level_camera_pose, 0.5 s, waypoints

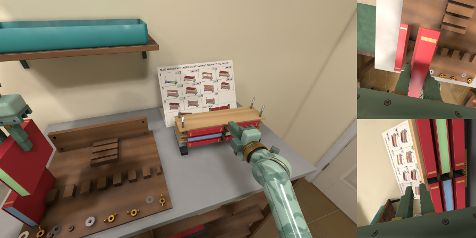R 198 368 439, -21 9 97, 2 100 -8, 13. L -379 269 249, 0 100 -2, 96 1 28, 22. Base. Head 18 37. Camera 511, 0 60 80, 100 0 0
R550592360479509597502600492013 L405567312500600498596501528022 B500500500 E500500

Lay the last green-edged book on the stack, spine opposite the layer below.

R550590358478509597502600492053 L410567314506600497596495526000 E501500
